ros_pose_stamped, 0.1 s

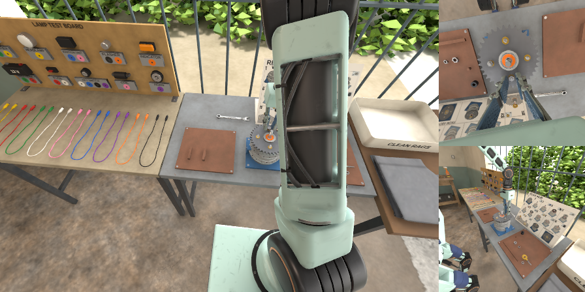R 515 -5 137, 0 1 -100, -12 99 1, 22. Base. Camera -8 143 710, 57 6 -82, 11 -99 0
pose: {position: {x: 0.5147, y: -0.0050, z: 0.1372}, orientation: {x: -0.061, y: 0.998, z: 0.005, w: 0.001}}
gripper: {position: 0.0216}
base: {forward: 0.0000, left: 0.0000, turn_left: 0.000}

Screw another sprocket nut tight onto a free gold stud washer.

pose: {position: {x: 0.5138, y: -0.0061, z: 0.1382}, orientation: {x: -0.305, y: 0.952, z: 0.006, w: 0.000}}
base: {forward: 0.0000, left: 0.0001, turn_left: 0.000}
